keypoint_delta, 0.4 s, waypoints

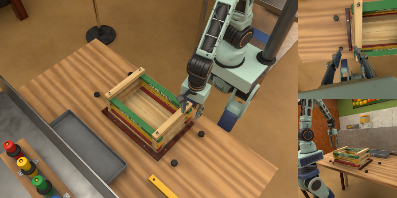R 166 946 609, 0 100 0, -83 0 55, 52. Base. Camera 1154, -1 81 58, 100 1 0

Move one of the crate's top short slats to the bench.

R432499500494500490509501509
